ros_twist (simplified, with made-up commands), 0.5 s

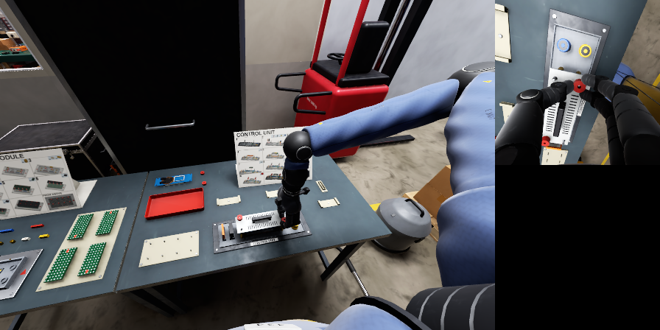R 497 -249 103, 0 0 -100, -99 -16 0, 10, tips 0 -17 176, 15 16 177, -15 15 177. Base. Head -12 43. Camera 138 -23 777, 71 -14 -68, -20 -98 0

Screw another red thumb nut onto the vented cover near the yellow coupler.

twist: {linear: {x: -0.001, y: -0.005, z: 0.001}, angular: {x: 0.00, y: -0.01, z: -1.78}}
gripper: {position: 0.000}
thumb: {thumb_x: 0.000, thumb_y: 0.000, thumb_z: 0.000}
index: {index_x: 0.000, index_y: 0.000, index_z: 0.000}
middle: {middle_x: 0.000, middle_y: 0.000, middle_z: 0.000}
cmd_vel: {linear: {x: 0.000, y: 0.000}, angular: {z: 0.000}}
head: {pan: 0.00, tilt: 0.00}
